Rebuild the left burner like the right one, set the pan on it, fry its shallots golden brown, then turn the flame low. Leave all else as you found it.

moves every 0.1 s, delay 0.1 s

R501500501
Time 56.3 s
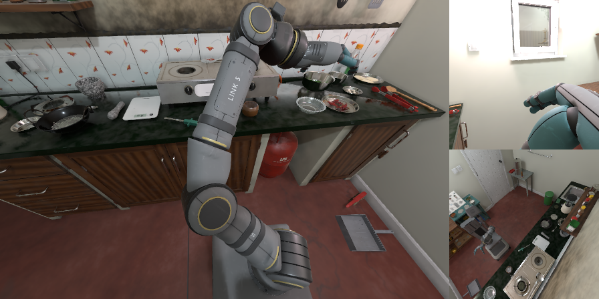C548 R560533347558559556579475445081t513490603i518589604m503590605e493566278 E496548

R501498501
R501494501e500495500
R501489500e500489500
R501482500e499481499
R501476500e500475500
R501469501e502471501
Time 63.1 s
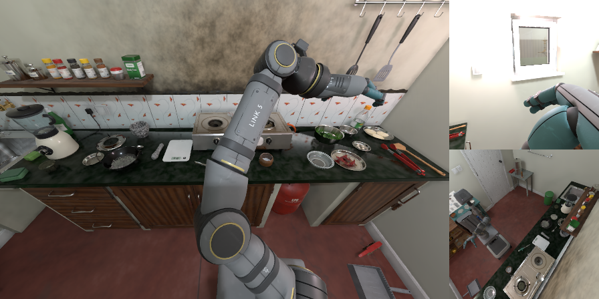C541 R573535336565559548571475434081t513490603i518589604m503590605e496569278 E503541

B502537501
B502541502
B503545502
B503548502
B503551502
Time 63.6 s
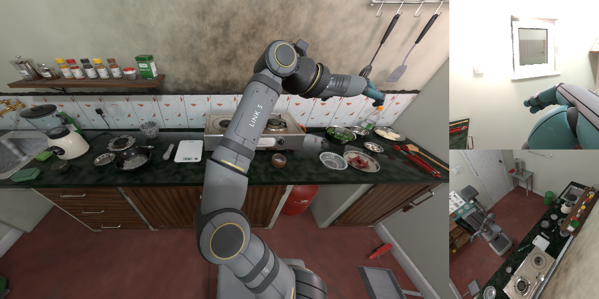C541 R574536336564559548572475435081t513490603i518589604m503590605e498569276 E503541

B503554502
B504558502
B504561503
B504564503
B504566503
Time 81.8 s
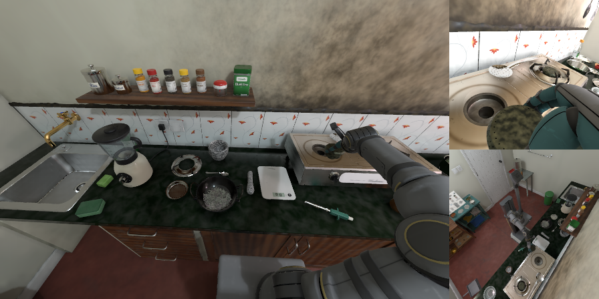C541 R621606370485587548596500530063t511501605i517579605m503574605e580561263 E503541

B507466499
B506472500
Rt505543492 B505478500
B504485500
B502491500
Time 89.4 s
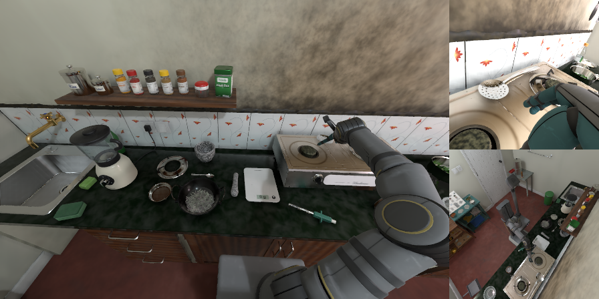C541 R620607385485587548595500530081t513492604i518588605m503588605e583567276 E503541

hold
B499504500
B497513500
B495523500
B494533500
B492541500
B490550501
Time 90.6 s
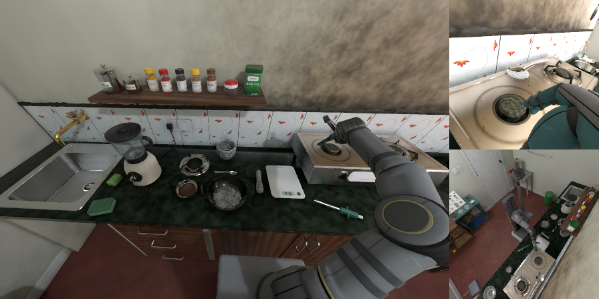C541 R616611382485587548595500530081t513492604i518588605m503588605e580571274 E503541

B485574501
B486573501
B486571500
B486567500
B487562500
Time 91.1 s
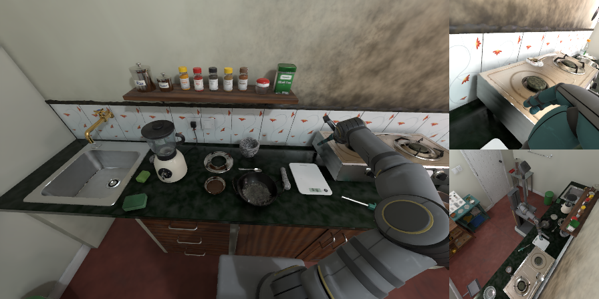C541 R616608385485587548596500530081t513492604i518588605m503588605e579568277 E503541

B489556500
B490549500
B492541500
B494532501
B496523501
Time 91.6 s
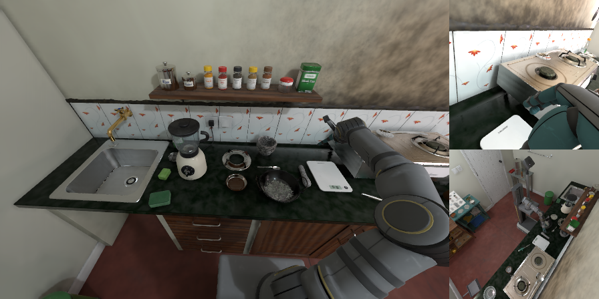C541 R614605386485587547595500531081t513492604i518588605m503588605e579566277 E503541

B497513500
hold
hold
hold
hold
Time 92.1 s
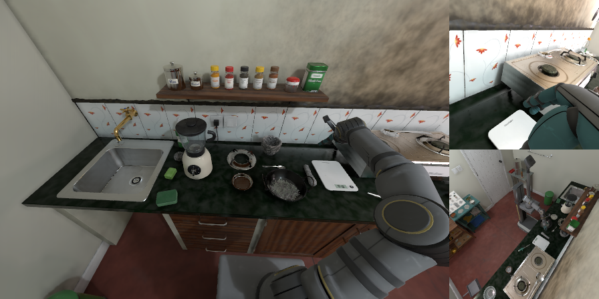C542 R617606384485587548595500530081t513492604i518588605m503588605e581567276 E503541

hold
R494502501500498499500i500499500
R486505502500496497500t500501500i500498500m500498500
R471510504499492494500
R458515506498488492500t500502500i500499500m500498500
R446519507498485490500e484488498
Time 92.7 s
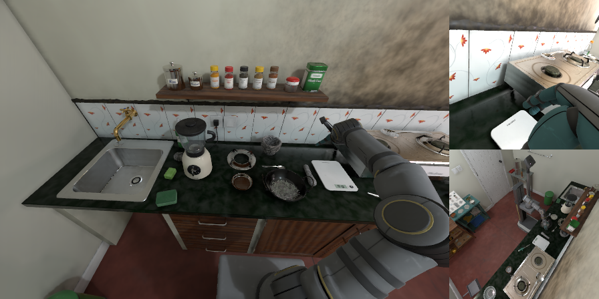C542 R614607385486587547594497533081t513493604i518586605m503586605e579565275 E503541

R440522508498483489500t500502500i500498500m500498500e482488500
R436523508498482488500e481489503
R435523508498482488500t500502500i500498500m500497500e481490506
R435523508498482488500
R435523508498481488500t500502500i500498500m500497500
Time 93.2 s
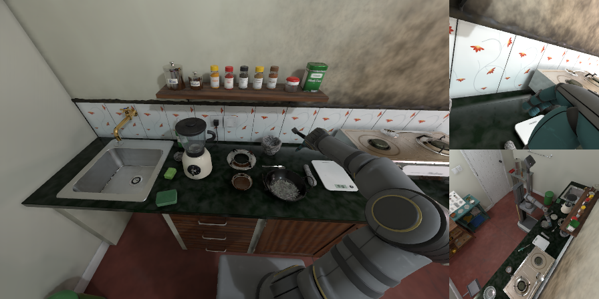C542 R591616388490590542583485553076t513495604i518583605m503584605e572560276 E503541

R435523508498481488500
R436524508498481488500t500502500i500498500m500498500
R436523509498482488500e492504519
R436524509498482488500t500503500i500498500m500498500e495507522
R435523509498482489500m500498500e496510524
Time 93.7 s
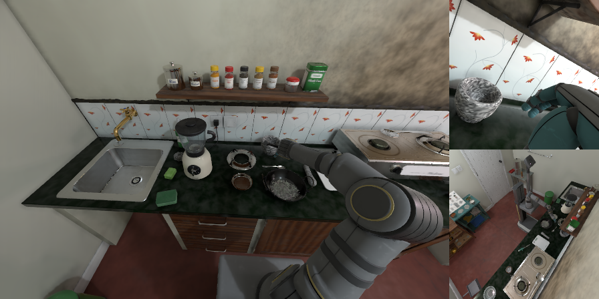C542 R565625390495593537563474573070t513498604i518580605m503580605e566559281 E503541

R435523508498482489500t500503500i500497500m500497500e494512526
R435523508498482488500
R436523508498481488500t500502500i500497500m500498500
R438523508498482488500
R442521507499483489500m500499500
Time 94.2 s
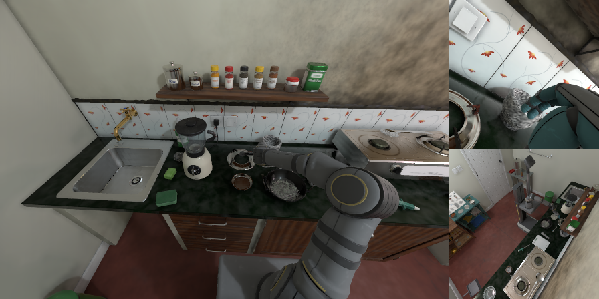C542 R540634394502594534539468586063t513502604i517577605m503577605e563564291 E503541

R454517505499487492500m500499500
R466512504499490494500
R482506502
hold
hold
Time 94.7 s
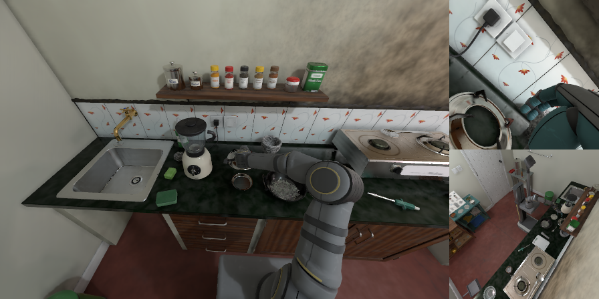C542 R522641396507594533519466592061t513502604i517576605m504576605e559569300 E503541

R500500500
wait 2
R501503502498500501500
R501507505496500501500t500501500m500499500
R501516511491500502500
R502524516486500503500i500499500
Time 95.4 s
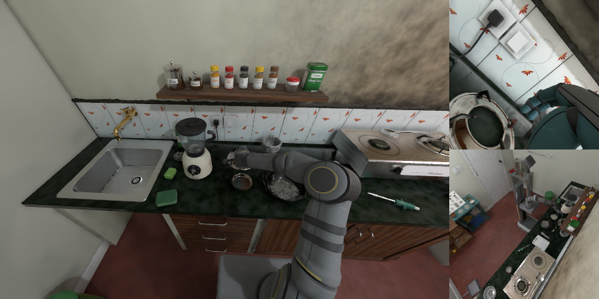C542 R522642396506595532518468593061t513502604i517576605m504576605e559570301 E503541

R503531520482500504500
R502535521480499504500t500501500
R502536520481499504500
R502535517484499503500e498541525
R502532513487500503500
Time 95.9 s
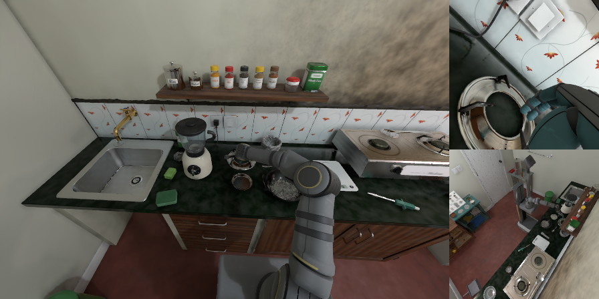C542 R522654402502600510519490598059t513503604i517575605m504575605e558581310 E503541

R502529509491500502500
R501525505
R501523502
R500520501
R501519500500500500500
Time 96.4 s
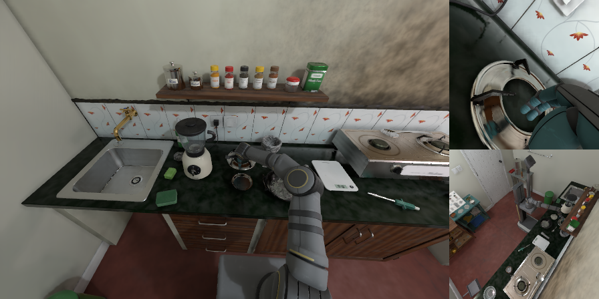C542 R522665406499600497519503598059t513504604i517575605m504575605e557592316 E503541

R500515500
R500510500
R501506500
hold
hold
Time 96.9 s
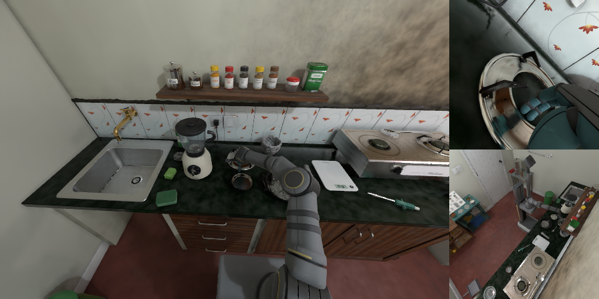C542 R522671406499600497519503598059t513504604i517575605m504575605e556595317 E503541

hold
hold
Rt500504501i500496501m500497501
Rt500510500i500490500m500492500
R500501499t500513500i500487500m500488500
Rt500511500i500488500m500488500
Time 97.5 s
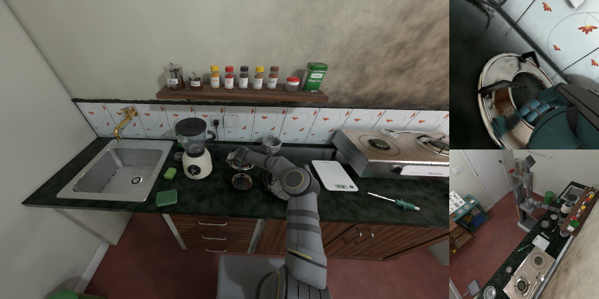C542 R523671406500600497519503598048t513510605i517570605m504570605e556595317 E503541

Rt500499500i500488500m500488500
Rt500504499i500496499m500498499
Rt501522495i500489497m500495498
Rt503538488i500482495m500492497
Rt504538487i500479494m500490497
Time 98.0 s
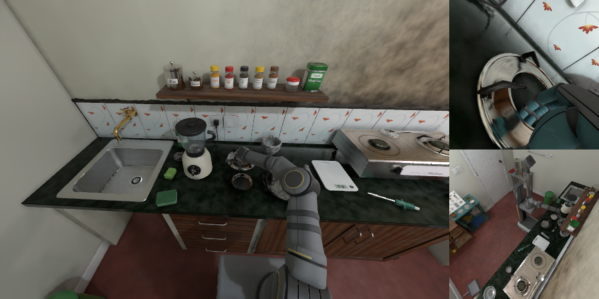C542 R522671406499600497519503598037t513514604i517563605m504563605e556595317 E503541

Ri499476493m500487497
Rt504534487i499475492m500485496
Rt504535486i499475492
Rt504537484i500475491
hold
hold
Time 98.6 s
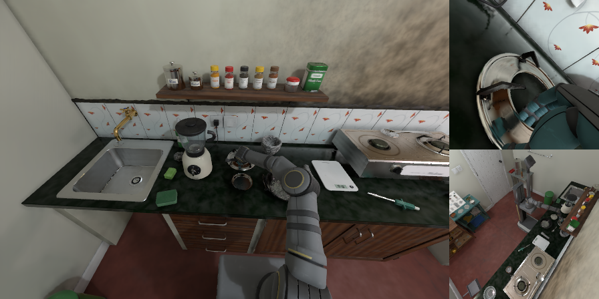C542 R522671406499600496519504598031t512518604i516561605m504562605e556595317 E503541

R500499500
R501494500
R501484499
R503471499
R509457495e511479489
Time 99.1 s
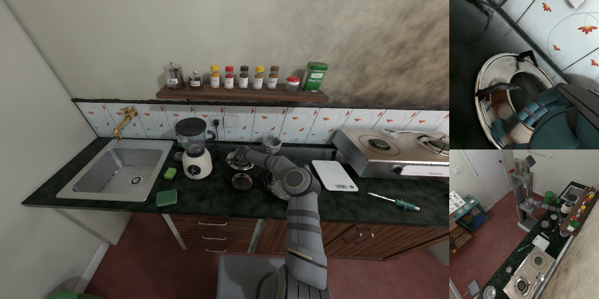C542 R522669405499600496519504598031t512517604i517561605m504562605e556594317 E503541

R515447491
R522440487
R526435484
R529434482e521466470
R531434480e521469468
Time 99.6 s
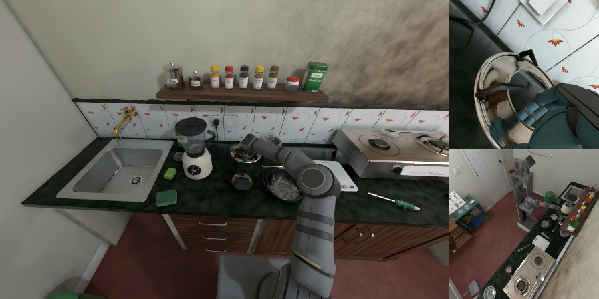C542 R529648402499600497519503598031t511517604i517560605m504562605e562583310 E503541

R534439478500499500500
R537444476t507538483
R541451474500498500500
R545457471
R549464469500498500500e524484458
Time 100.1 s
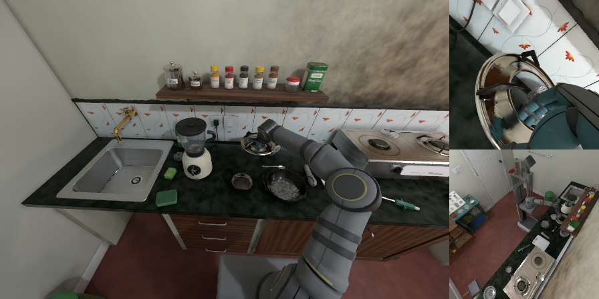C542 R543626393499600497518503598031t513517604i517560605m504562605e570572297 E503541

R553471466500497500500
R557477464500496500500
R560482462500496500500
R562486461500496500500e526502453
R563488460500496500500e526507454
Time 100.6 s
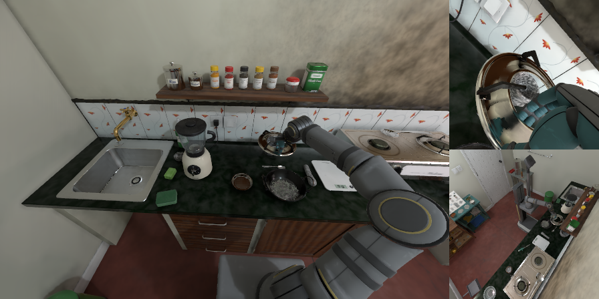C542 R564616379500600497513504599031t513517604i517560605m504561605e579567280 E503541

R564489460500496500500e526512456
R564489460500496500500
R562489461500496500500
R558490463500496500500
R547491470
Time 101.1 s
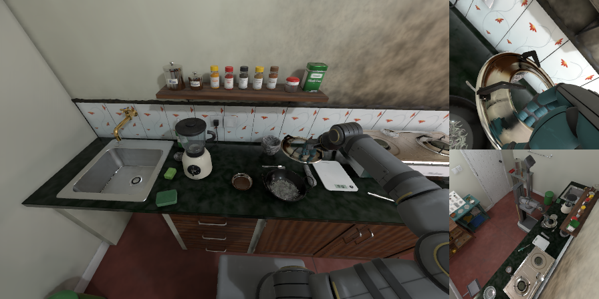C542 R589612364500600496508504600031t513517604i517560605m504561605e589571263 E503541

R535494478500498500500
R520496488
hold
R503498499
hold
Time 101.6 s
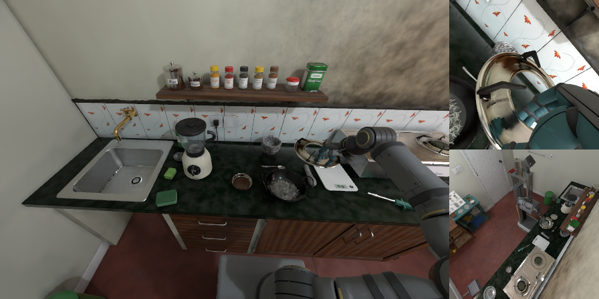C542 R600610357500600496505504600031t513517604i517560605m504561605e592574256 E503541

hold
R500499500501499500500
hold
hold
hold
B500498500
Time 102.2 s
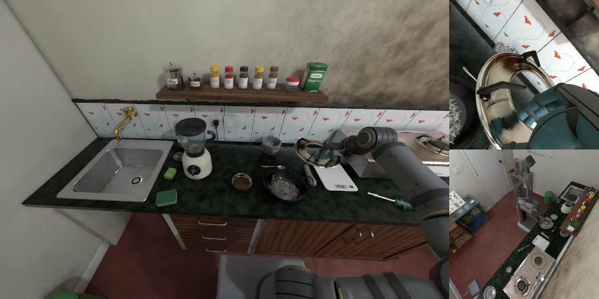C542 R600610357500600496505504600031t513517604i517560605m504561605e592575256 E503541

B501492500
B503482500
B505472500
B507462500
B508454500
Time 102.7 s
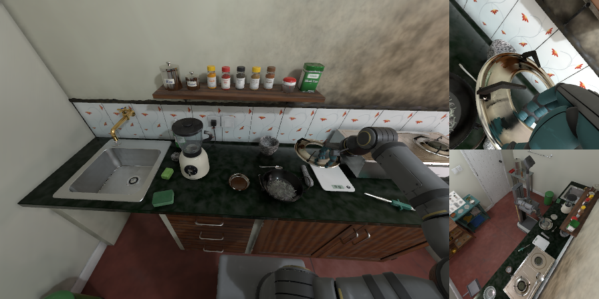C541 R604607359500600496505504600031t513517604i517560605m504561605e596572258 E503541

B510446501
B511440501
Rt504538483i500477492 B512434501
B512430500
B513427500
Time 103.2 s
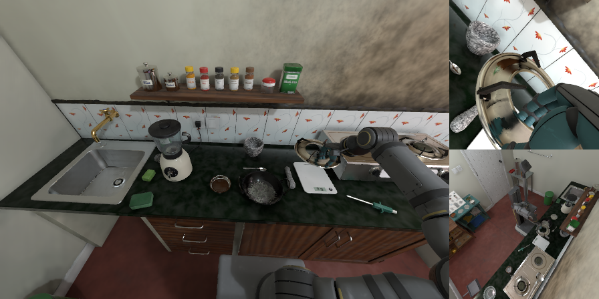C541 R606612358500600496505504600031t513517604i517560605m504561605e598576257 E503541

B513426500
R500499501 B513426501
B512428501
B512431501
B511435500
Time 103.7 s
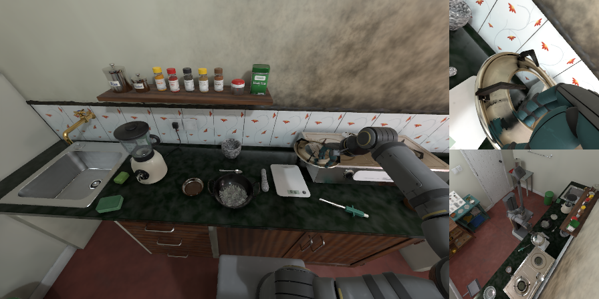C541 R604608356500600496505504600031t512517604i518560605m504561605e595573255 E503541

B511440500
B509447500
B508456501
B506465500
R498498500501500499500 B505474500
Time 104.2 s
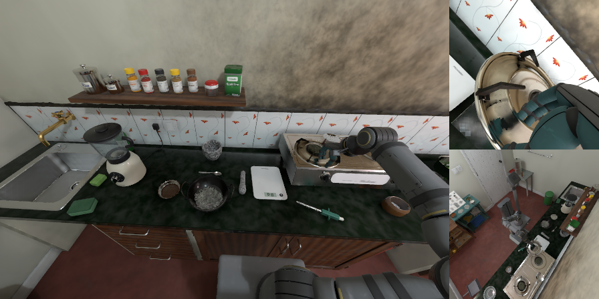C542 R603607352499600496505504600031t512517604i518560605m504561605e594572251 E503541

B503483500
hold
hold
R498499500
hold
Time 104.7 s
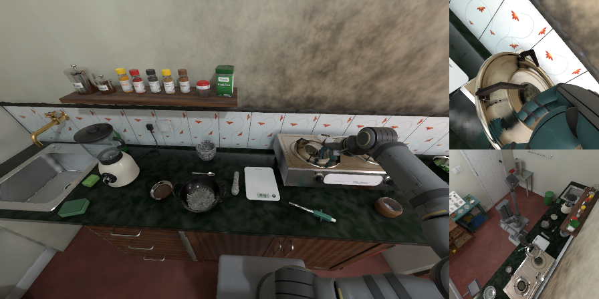C541 R602610357500600496506504600031t512517604i518560605m504561605e593575256 E503541

hold
hold
R500499501
R502501506
R505504513
R511509525
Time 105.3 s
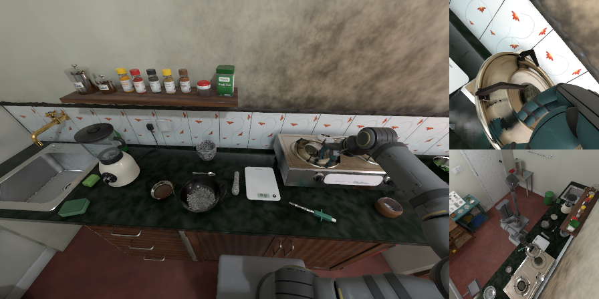C541 R603610358500600497506503600031t512517604i518560605m504562605e593575256 E503541

R516513537
R520516546t506538483
R521518550
R521519549
R519520545
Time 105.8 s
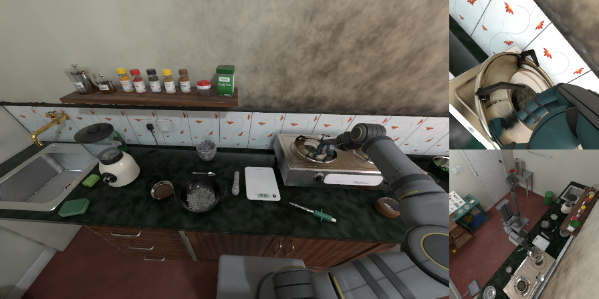C541 R609615371500600496506504600031t513517604i518560605m504561605e595579271 E503541

R515522536
R511522527e499522530
R507523516t506539482
R503522508
R501520503
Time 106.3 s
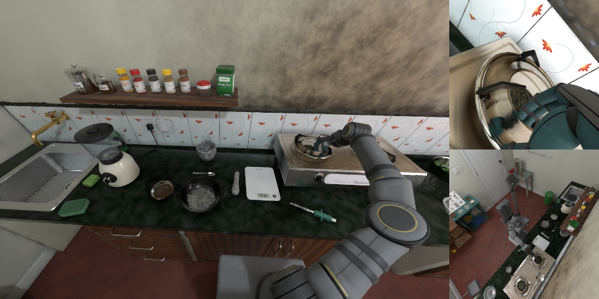C541 R615624385500600496506504600031t513517604i518560605m504561605e594588286 E503541

R500518500
R500515500
R500512500
R500508500
R500505500
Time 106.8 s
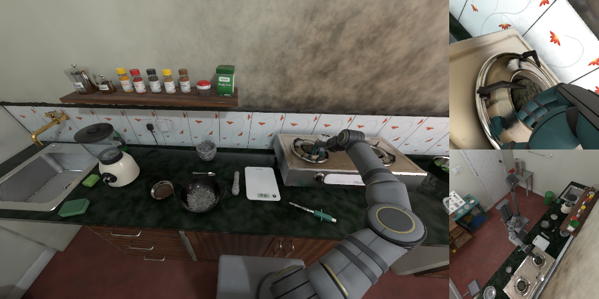C541 R615632385500600496506504600031t514517604i518560605m504561605e596591286 E503541

R500503500
hold
hold
R500501501500500500500t503531490i499482495m499490497
Rt501511498i500494499m500497499
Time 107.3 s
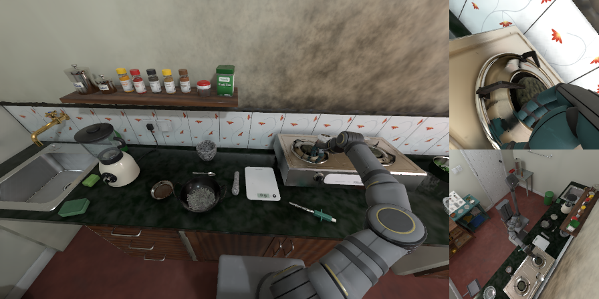C541 R615633385500600497506503600031t514517604i518560605m504561605e596591285 E503541

Rt500499500i500501500m500501500
Rt500499500i500501500
Rt500498500i500502500m500502500
Rt500498500i500502500m500503500
Rt500496500i500504500m500506500
R499499500502500500500t500495500i500502500m501506500
R499497500505500500500t500495499i500499500m501507500
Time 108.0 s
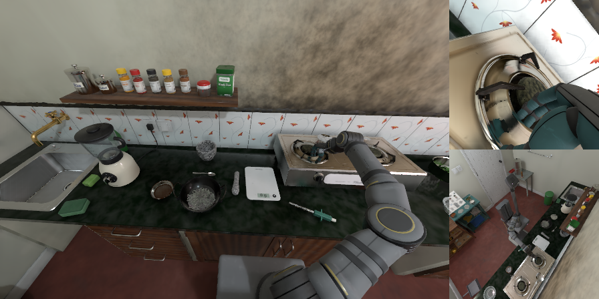C541 R610630384500600497506503600036t514515604i518564605m504562605e590588285 E503541

R499492499510500500500t500496499m501507500
R499486498514500500500
R499479496516500499500t500501500m500505500
R500473494516500499500t499503501i500502500m499499500
R499468491516500499500t499506501i500499500m499498500
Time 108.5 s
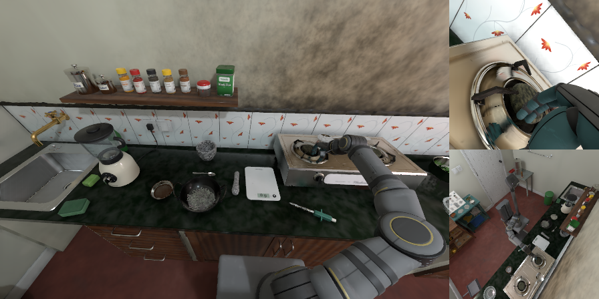C541 R615630385501600509506491599044t514510603i518563605m505570605e598589278 E503541

R499467488514500500500t499508500i499497499m499497500e505494468
R499467483513500500500t500504500i500498500m499499500e504494466
R499469480511500500500t500498500i500503500e503496466
R499470477511500499500t500491500i500510500m500504500
R498470476510500499500t500495500i500504500m500500501
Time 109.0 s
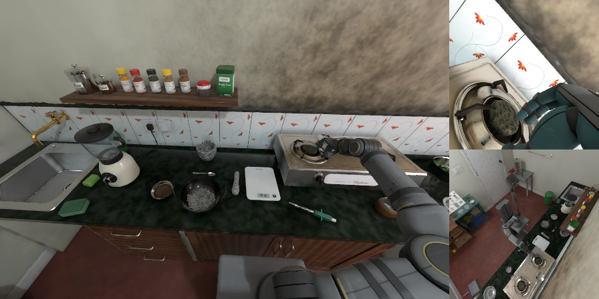C541 R615617381502596529506471596036t513516604i518563605m503567605e600586266 E503541

R498471476510500499500t500492500i500507500m500505500
R498473478509499500500t500497500i500502500m500501500
R499478483508499500500t500493500i500506500m500506500
R500485488
R500491493503500500500i500504500
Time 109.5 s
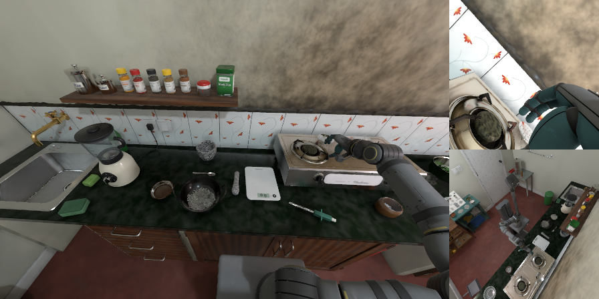C541 R609603371503591541506459591053t513507604i518572605m503572605e594582252 E503541

hold
hold
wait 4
R500500502
hold
hold
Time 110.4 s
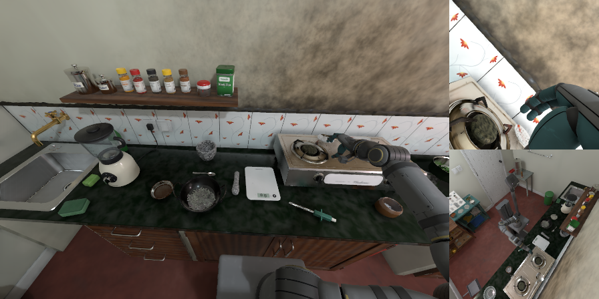C541 R609601369503590544506456590060t513503604i518576605m503575605e593582249 E503541

hold
hold
R500505503
R500512506
R500523511
R501534516
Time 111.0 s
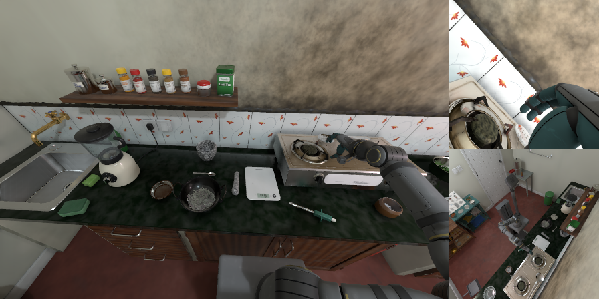C541 R609603370503590544506456590060t513503604i518576605m503575605e594582250 E503541

R501542521
R502546523e508515520
R501544522e507515520
R501540519e506514519
R501532516e503509516
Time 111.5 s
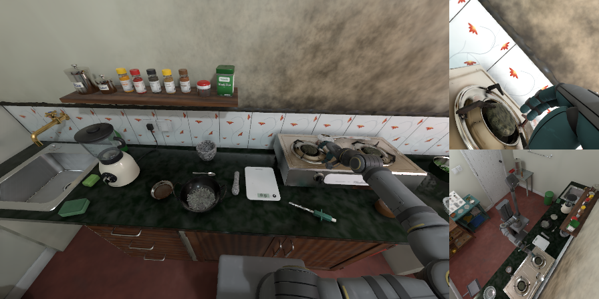C541 R610619378503590544506456590060t513503604i518576605m503575605e596586256 E503541

R501524512
R500516510
R500509509
R500504508
R501502508
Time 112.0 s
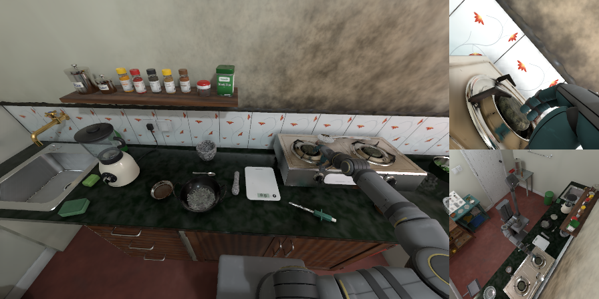C541 R610627383503590544506456590060t513503604i518576605m503575605e597589261 E503541

R500501507
R500501507
R500501506
R500501505
Rt500502501
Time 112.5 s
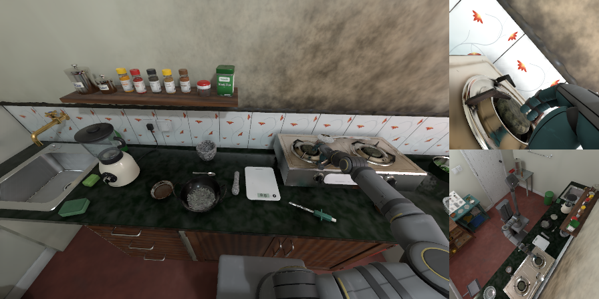C541 R610627385503590543506456590061t513502604i518576605m503575605e597589264 E503541

hold
Rt500503501
hold
Rt500503500
Rt500503500
hold
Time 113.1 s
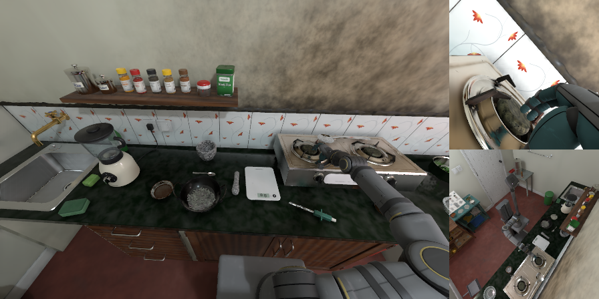C541 R610627386503590543506457590061t513502605i518576605m503575605e597589265 E503541

R500500499
R500496496
R500489490
R499478484
R498463476t500499500
